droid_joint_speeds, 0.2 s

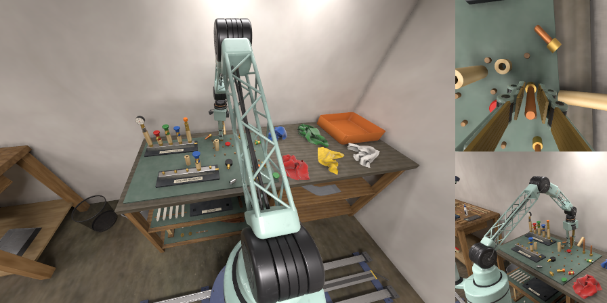R joints 35 54 82 0 44 -75, 774 -524 60, 0 0 -100, 64 -77 0, 29. Torso joints 149. Base. Head -45 41. Camera 39 150 766, 53 -53 -66, -71 -70 0

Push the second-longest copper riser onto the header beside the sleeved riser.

[0.00, 0.02, -0.01, 0.00, -0.01, 0.00, 0.84, 0.000, 0.000, 0.000, 0.00, 0.00, 0.00]
